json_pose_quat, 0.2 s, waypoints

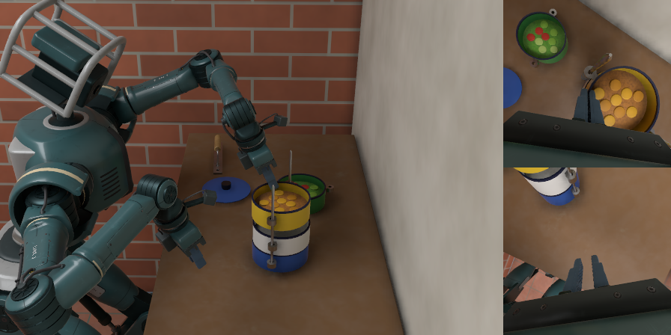R 344 -246 919, 30 22 -93, 59 -81 0, 18. L 503 10 952, 37 9 -92, 31 -95 3, 2. Base. Camera 490 -1352 1775, -2 87 -50, 100 3 0
{"right": {"position": [0.344, -0.246, 0.919], "rotation": [0.060, -0.934, -0.303, -0.181], "gripper": 0.018}, "left": {"position": [0.503, 0.010, 0.952], "rotation": [0.014, -0.968, -0.157, -0.194], "gripper": 0.002}, "base": [0.000, 0.000, 0.000]}

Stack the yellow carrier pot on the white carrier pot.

{"left": {"position": [0.502, 0.010, 0.937], "rotation": [0.011, -0.968, -0.156, -0.195], "gripper": 0.000}}
